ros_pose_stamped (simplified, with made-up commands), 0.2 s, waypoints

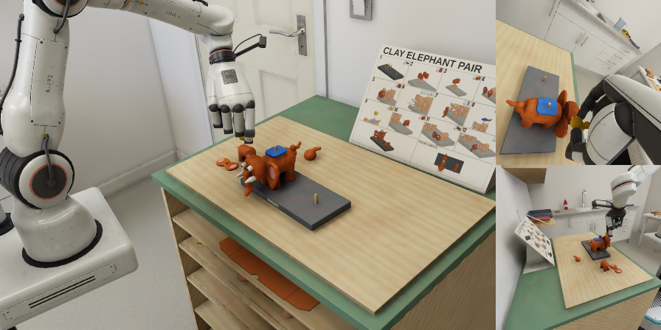R 541 15 163, -2 1 -100, -32 -95 0, 9, tips 25 44 154, 25 86 157, 9 63 90, -14 58 81, -31 58 73. Base. Camera 64 -934 730, 38 76 -52, 86 -50 -11
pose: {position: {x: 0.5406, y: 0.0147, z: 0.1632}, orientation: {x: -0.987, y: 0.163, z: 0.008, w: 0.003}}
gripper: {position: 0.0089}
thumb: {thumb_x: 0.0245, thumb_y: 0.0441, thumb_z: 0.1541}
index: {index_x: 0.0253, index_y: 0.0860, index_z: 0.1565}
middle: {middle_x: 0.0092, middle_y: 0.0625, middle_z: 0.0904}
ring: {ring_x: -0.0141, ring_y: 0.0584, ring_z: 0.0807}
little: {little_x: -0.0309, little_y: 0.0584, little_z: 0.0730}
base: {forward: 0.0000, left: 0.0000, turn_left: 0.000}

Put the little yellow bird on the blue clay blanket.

pose: {position: {x: 0.5793, y: -0.0154, z: 0.1807}, orientation: {x: -0.999, y: 0.040, z: 0.002, w: -0.004}}
gripper: {position: 0.0000}
thumb: {thumb_x: 0.0256, thumb_y: 0.0546, thumb_z: 0.1500}
index: {index_x: 0.0271, index_y: 0.0753, index_z: 0.1519}
middle: {middle_x: 0.0092, middle_y: 0.0642, middle_z: 0.0888}
ring: {ring_x: -0.0143, ring_y: 0.0596, ring_z: 0.0796}
little: {little_x: -0.0308, little_y: 0.0593, little_z: 0.0724}
base: {forward: 0.0000, left: 0.0001, turn_left: 0.000}
